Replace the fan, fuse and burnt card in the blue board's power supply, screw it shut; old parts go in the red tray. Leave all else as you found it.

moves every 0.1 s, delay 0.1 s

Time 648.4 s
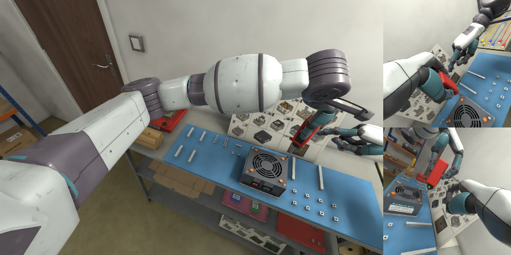C546 R632624340470588536443453568000t544596617i540636650m507550580e663568196 L596605342501600501417502444035t522470653i530414654m506414654e465581354 E520546

hold
Lt504471492m500510497
hold
L500509500
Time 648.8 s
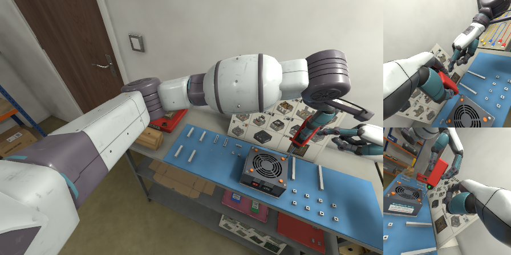C546 R632624340470588536443453568000t544596617i540636650m507550580e663568196 L596606342501600501417502444035t522470653i530414654m506414654e465581354 E520546

hold
hold
hold
L501509500t492471491m500504499
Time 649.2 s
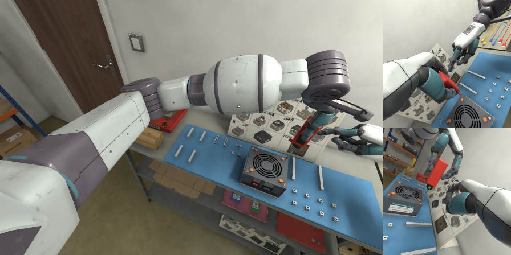C546 R632624340470588536443453568000t544596617i540636650m507550580e663568196 L596606342501600501418502443034t533470653i528413654m506420653e465581353 E520546

L501509499
L501509499500502501500t487470491i502521494
hold
Lt485471491
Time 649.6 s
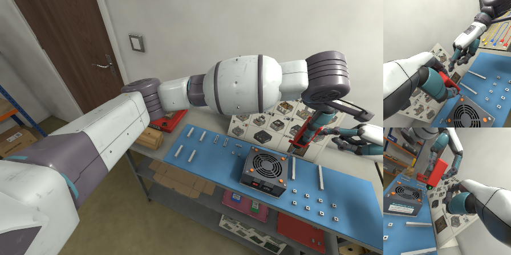C546 R632624340470588536443453568000t544596617i540636650m507550580e663568196 L596606342502600501419502442033t533470653i528412654m506419653e465581354 E520546

hold
Lt484471491
hold
Lt483471491m501503499
L500506501
L500504501500502501500t482471491
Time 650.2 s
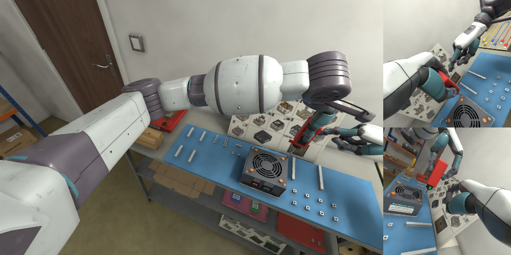C546 R632624340470588536443453568000t544596617i540636650m507550580e663568196 L596606342501600501419502441034t532470653i528412654m506419653e466581354 E520546

L500503501500497501500t481471490
L500503501500491501500
L501504501500487500500
L500504501500486500500
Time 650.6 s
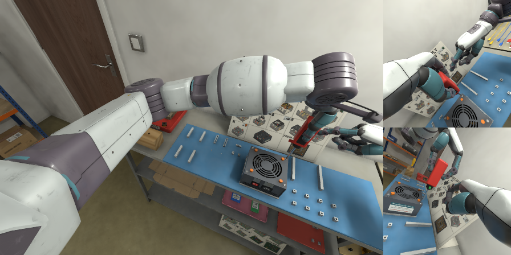C546 R632624340470588536443453568000t544596617i540636650m507550580e663568196 L596606342501600501428502431035t525470653i529412654m506416654e468582353 E520546

L500504501500487501500t486471490i501521495m501507498
L500504502500487501500
L500504502500486501500t491472491i501520495m500510497
L499504501500486501500e512499497
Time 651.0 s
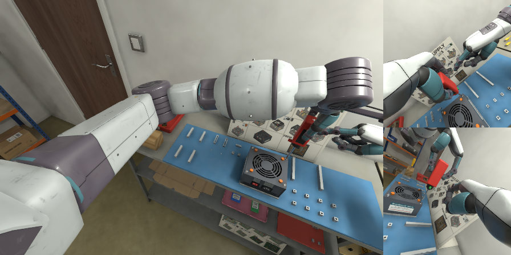C546 R632624340470588536443453568000t544596617i540636650m507550580e663568196 L596606342501600501444502417036t517470653i530414654m507413654e474582351 E520546

L499504500500491501500t496472492i500518496
Lt499472492i499517496
Lt502472492i499516496m500512496
hold
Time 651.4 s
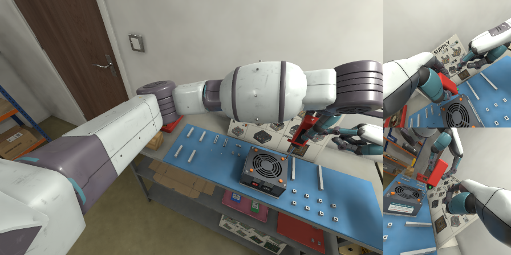C546 R632624340470588536443453568000t544596617i540636650m507550580e663568196 L596606342501600502452502412035t514470652i530415654m507413654e476582351 E520546

hold
L500501500499498501500t504471492e502495501
L500499500499495501500e504489502
L500498501499494501500t505471492e505485503
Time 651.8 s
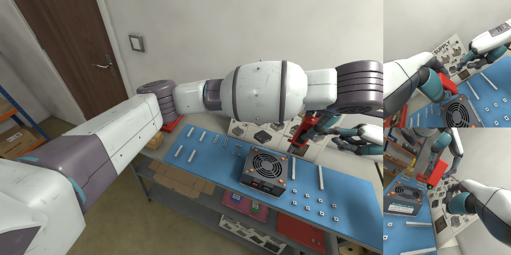C546 R632624340470588536443453568000t544596617i540636650m507550580e663568196 L596606342501600501454502411036t514470653i530416654m507413654e476580351 E520546

L500497500500495501500e504484503
L500494500t506471492e502484504
L499492499e501483504
L499495500t507471492e500489502
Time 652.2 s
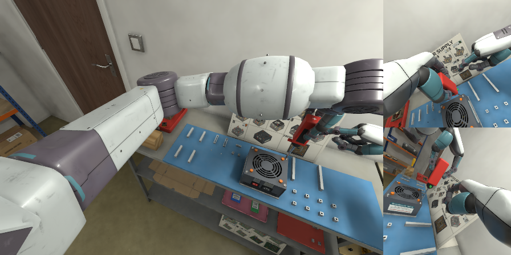C546 R632624339470588536443453568000t544596617i540636650m507550580e662568196 L596604342500600502458502409036t516470653i531415654m507413654e477574352 E520546

Le501495501
L500499500499499500500
hold
L500499499500500500500t506470491i499517495
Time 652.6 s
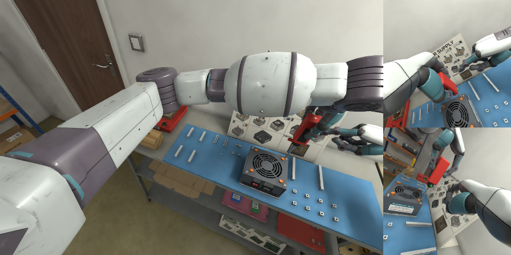C546 R632624339470588536443453568000t544596617i540636650m507550580e662568195 L596603342500600501459501409036t518471653i531415655m507414654e477573352 E520546

L500497499
L499491497500501500500e499485503
L497484494500504500500e495473506
L492486483500510500500e489477506
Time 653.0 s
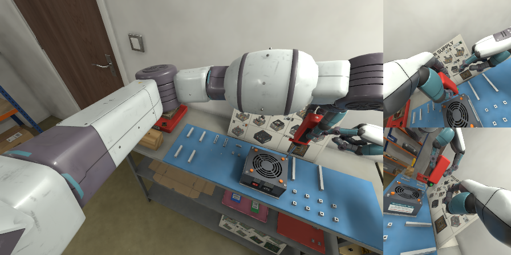C546 R632624339470588536443453568000t544596617i540636650m507550580e662568195 L596600341501600501457501410036t520470653i530414655m507414654e476567354 E520546

L486495472500515501500t506471492m499511497e484493505
L483500466500518500500e481502504
L484499465500520500500e481503504
L484500465500520500500e481503503
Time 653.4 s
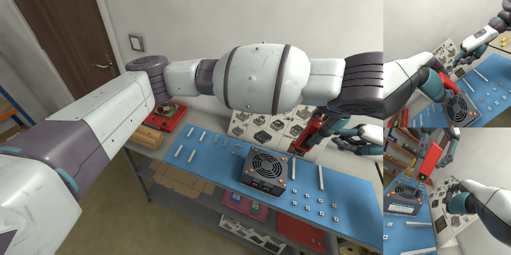C546 R632624340470588536443453568000t544596617i540636650m507550580e663568196 L590599329501600502437502423036t522471653i530414655m506415654e470566356 E520546

L484500465500520501500e483503503
L486500470499517501500e485503502
L488501475499514500500e488504501
L492506484499509500500e491506501
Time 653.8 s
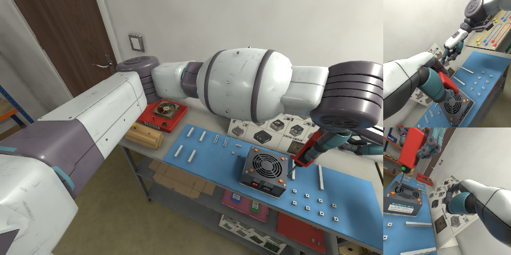C546 R632624340470588536443453568000t544596617i540636650m507550580e663568196 L584600316501600502420502440036t522471653i530414655m506415654e464567357 E520546

L496510492499505500500e495507500
L499508498e498505499
hold
hold
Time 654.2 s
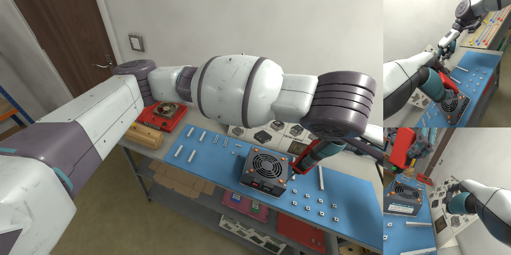C546 R632624340470588536443453568000t544596617i540636650m507550580e662568195 L583602314501600502417502444036t522471653i530414655m506415654e462569356 E520546

L500500499
hold
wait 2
L500502500
L500505500499501500500
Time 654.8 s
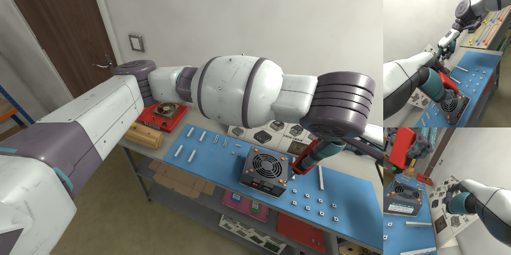C546 R632624340470588536443453568000t544596617i540636650m507550580e663568196 L583603314501600501417501444036t522471653i530414655m506415654e462569356 E520546

L500508500
L499509500
L499509500
L499509500
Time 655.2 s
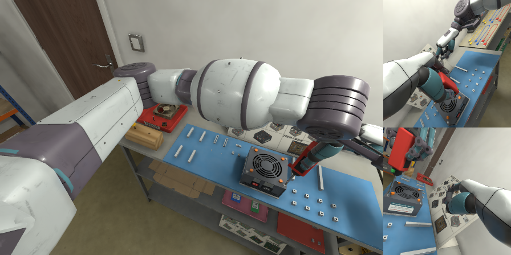C546 R632624340470588536443453568000t544596617i540636650m507550580e663568196 L583605314501600501417501445035t522471653i530414655m506415654e461571356 E520546

hold
hold
L500508501t502470491i500519495m501508497
hold
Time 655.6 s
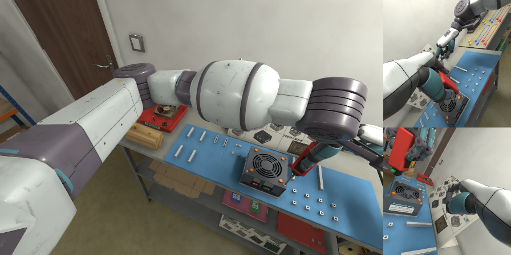C546 R632625340470588536443453568000t544596617i540636650m507550580e663568196 L583605314501600501417502445035t523471653i530414654m506415654e461571357 E520546

hold
hold
L500507501
hold
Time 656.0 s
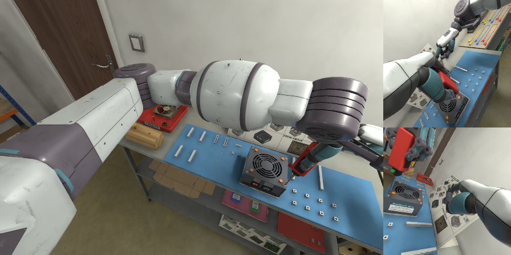C546 R632624340470588536443453568000t544596617i540636650m507550580e663568196 L583605314501600501417501445035t522470653i530414654m507415654e462572357 E520546

hold
hold
L500507500
L500508500
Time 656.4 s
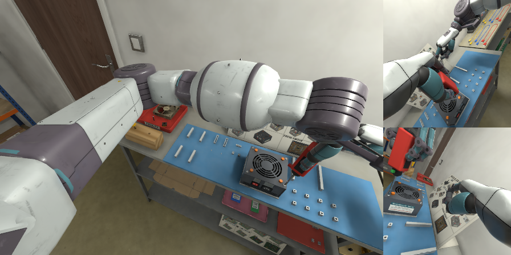C546 R632624340470588536443453568000t544596617i540636650m507550580e663568196 L583605314501600501417501445035t522470653i530414654m507415654e462572356 E520546

hold
hold
hold
hold
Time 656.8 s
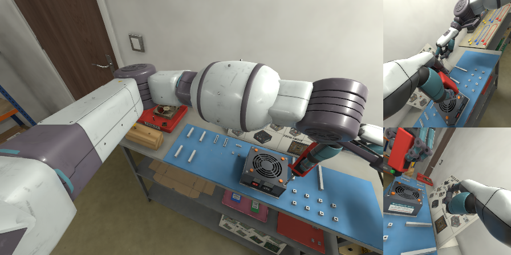C546 R632624340470588536443453568000t544596617i540636650m507550580e663568196 L583605314501600501417501445035t522470653i530414654m507415654e462572356 E520546

L499508501
hold
hold
hold
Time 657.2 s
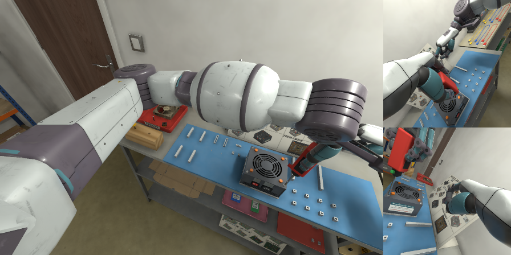C546 R632624340470588536443453568000t544596617i540636650m507550580e663568196 L583606314501600501417501445035t522470653i530414654m507415654e461572356 E520546

L500507501
hold
L500508500
hold
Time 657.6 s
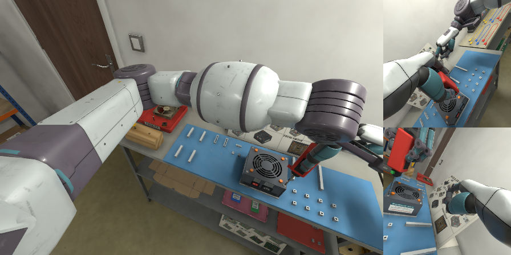C546 R632624340470588536443453568000t544596617i540636650m507550580e663568196 L583606314501600501417502444035t526470653i529413655m506416653e462572356 E520546

hold
Lt494471492m500505499
Lt490471491i501522494
hold
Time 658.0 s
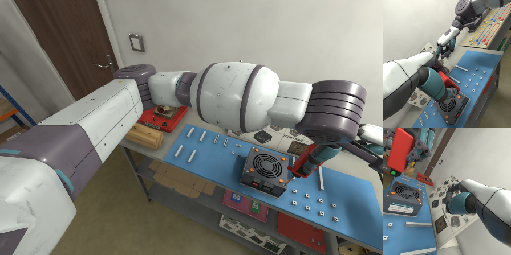C546 R632624340470588536443453568000t544596617i540636650m507550580e663568196 L583606314502600501418502443034t532470653i528412654m506419653e462572356 E520546

Lt488471491
hold
Lt487471491
L500505500
L500502500499501501500t486471491
L500502501499495500500t485471491i502523494
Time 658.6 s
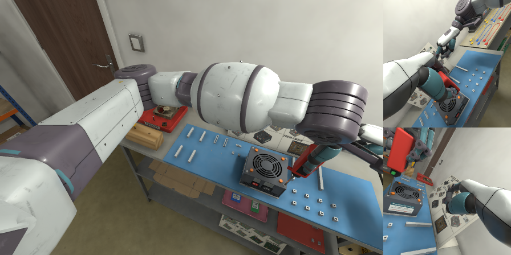C546 R632624340470588536443453568000t544596617i540636650m507550580e663568196 L583606314501600501418502443034t531470653i528412654m506418653e462572356 E520546

L500502501500489500500
L500502501500486501500t485471491
L501503501500484501500
L501503501500484501500e517500497
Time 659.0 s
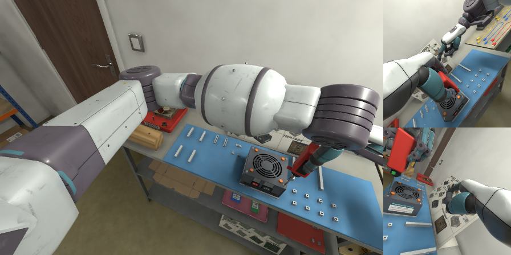C546 R632624340470588536443453568000t544596617i540636650m507550580e663568196 L583606314502600500430501429035t524470653i529412654m506416654e468573355 E520546

L500503501500485501500i501520495m500508498e516491499
L500502501500491501500
Lt498472492m500510497
L499503501500500500500
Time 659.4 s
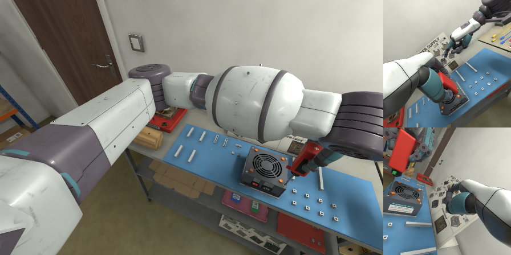C546 R632624340470588536443453568000t544596617i540636650m507550580e662568196 L583606314501600501444501417036t517470653i530414654m506413654e472571354 E520546

hold
Lt501471492i500518495
L500503500500501501500e499497501
L500502500e499492502
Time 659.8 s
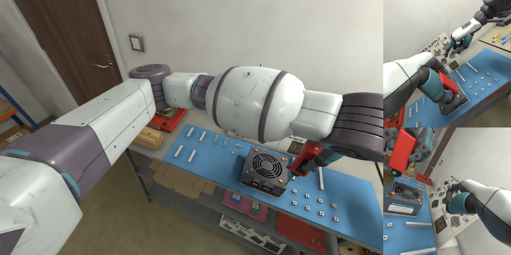C546 R632624340470588536443453568000t544596617i540636650m507550580e663568196 L583606314502600501444502417036t517470653i530414654m506414654e472571354 E520546

Le499487502
L500501501500498501500t502471492e501486502
L500501501500496501500e503486502
L500502500500495500500t503471492e505486501
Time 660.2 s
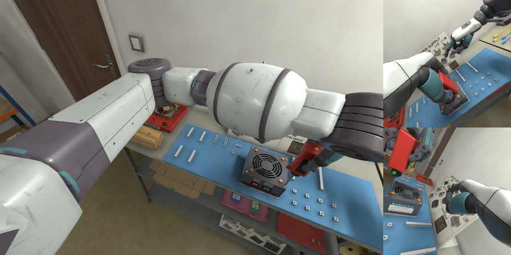C546 R632624340470588536443453568000t544596617i540636650m507550580e663568196 L583606314501600501446501416036t517470653i530414654m506413654e473565355 E520546

L500501500500495500500e505487501
L500501500500496500500t505471491e504492500
Le502497500
hold
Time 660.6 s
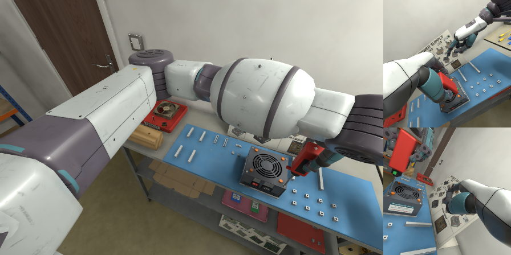C546 R632624340470588536443453568000t544596617i540636650m507550580e663568196 L583606314501600501451502413036t518470653i531414654m506413654e474562355 E520546

hold
L500500500499501501500t506471492i499518495m500511496
L500498500499502501500
L500497500
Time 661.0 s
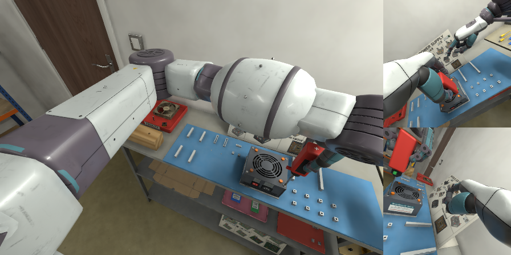C546 R632624340470588536443453568000t544596617i540636650m507550580e663568196 L583606314501600501451501413036t519470653i530414654m506414654e474561355 E520546

L500496500
L500494500
L500493499
L500495499
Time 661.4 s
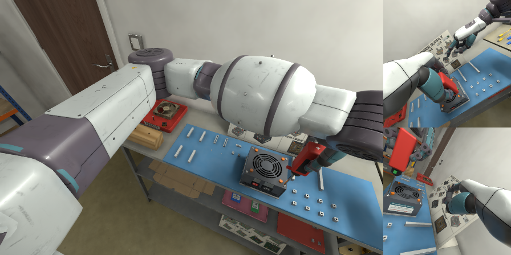C546 R632624340470588536443453568000t544596617i540636650m507550580e663568196 L583604314501600500450501414036t520470653i530414654m506414654e474560355 E520546

hold
Lt505470491m500510497
hold
L499497500
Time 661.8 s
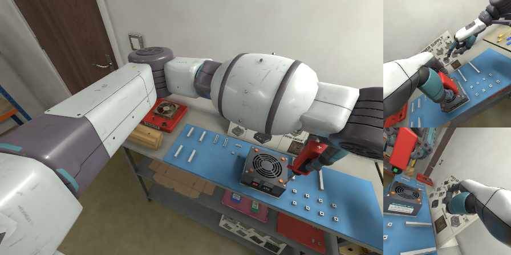C546 R632624339470588536443453568000t544596617i540636650m507550580e662568196 L583603314501600500450501414036t521470653i530414654m506414654e474560355 E520546

L498489501501501500500e497481503
L494480503e491466505
L480481510500504500500t505470491e470470508
L463490517499508500500e447488509
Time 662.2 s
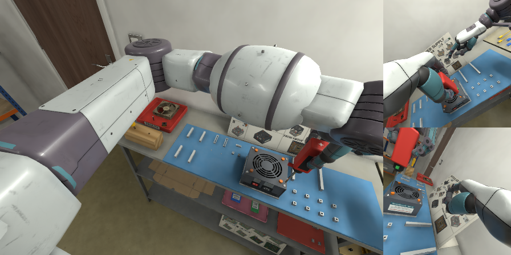C546 R632624340470588536443453568000t544596617i540636650m507550580e662568196 L581598315501600501448502414036t521471653i530414654m506415654e469551357 E520546

L450497523499511500500e429500509
L445497526500511499500e422506505
L444498526500511500500e418512499
L445500525499511500500e417512493
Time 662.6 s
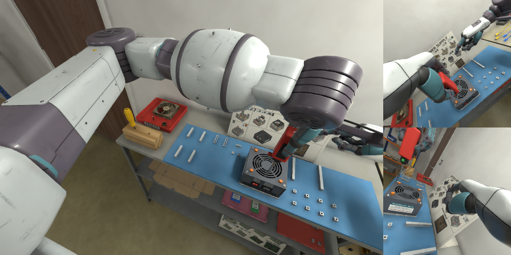C546 R632624339470588536443453568000t544596617i540636650m507550580e663568195 L562597324502600501436502423036t522471653i530414654m506415654e439553359 E520546

L447499525499512500500e417505487
L447499525500512501500e418501482
L446498526500512500500e420499475
L445498525499511500500e422498470
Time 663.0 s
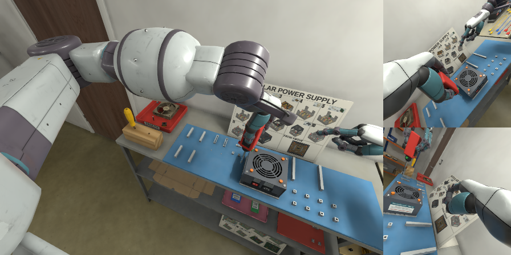C546 R632624339470588536443453568000t544596617i540636650m507550580e662568195 L540596335501600501424502435036t522471653i530414654m506415654e406554353 E520546

L445500524499511500500e426498466
L445499524500510500500e431497462
L445500523500509500500e436496459
L445501521499508501500e441496458
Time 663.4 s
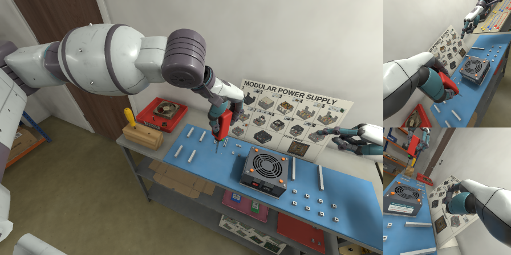C546 R632624339470588536443453568000t544596617i540636650m507550580e663568195 L521596343502600501416502446036t522471653i530414654m506415654e383553342 E520546

L445501519499507501500e447496457
L444500518500506500500e451495454
L443501517500505500500e455495453
L442502515499504500500e460494453
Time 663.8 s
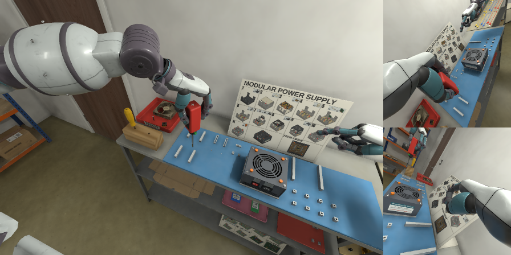C546 R632624339470588536443453568000t544596617i540636650m507550580e663568196 L495597353502600501410502456036t522471653i530414654m506415654e356551319 E520546

L443503515499504501500e465494455
R499500499499500499500 L443502515500504501500
R494501498497499496500 L443501515500504501500
R487504497493498493500 L443503515499504501500
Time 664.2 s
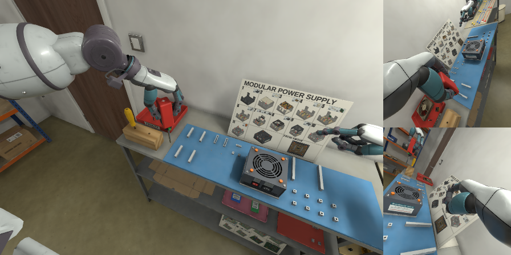C546 R632625339471589535443454568000t544596617i540636650m507550580e663567196 L472598359502600500408502461036t523471653i530414654m506415654e342549301 E520546

R480503496490497490500 L444503516499504500500
R475504494487497488500 L447503518500504500500
R473505493485497487500 L458505523500503501500
R473506494485497486500e502489523 L473506530500502501500t505470491
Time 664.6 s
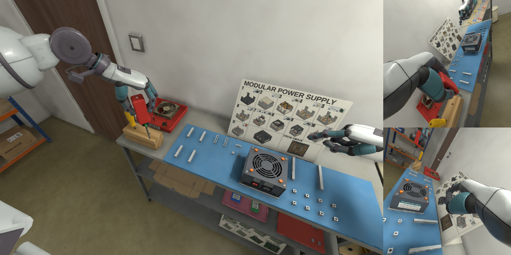C546 R624627337483596520435474571000t544596617i540636650m507550580e663564201 L450600366502600500406502466036t523471653i530414654m506415654e336547289 E520546

R475507494485497486500 L490509537
R475508495486497487500 L503511539
R480510496489498489500 L509508534
R485516496492499492500 L508505524
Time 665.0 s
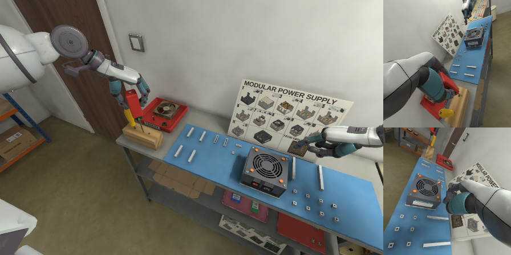C546 R615629333498600502430498571000t544596617i540636650m507550580e664561209 L445603378502600499405502468035t524471653i530414654m506415654e339549294 E520546

R491520496495499495500 L505502511
R496518497 L502499502
R499512498
hold
